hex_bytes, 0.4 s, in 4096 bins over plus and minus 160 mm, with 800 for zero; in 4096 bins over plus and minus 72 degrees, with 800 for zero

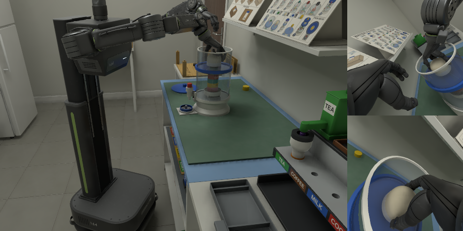R 199 320 1313, 0 100 1, 100 0 -8, 70, tips 12 0 104, 20 84 106, 5 80 105, -8 33 53, -18 33 47. L 202 210 1482, 22 93 -30, -56 37 74, 48, tips 13 -9 104, 20 -69 105, 5 -70 105, -9 -34 56, -18 -33 50. Base. Camera 603, 0 43 90, 100 1 0

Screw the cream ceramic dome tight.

8048007FE7FF8014EA10D7FA7BF8087FF80F7FF80083E8008008008008008008008027FE800800800800678800800800800800800800800800800800800800800800800800800
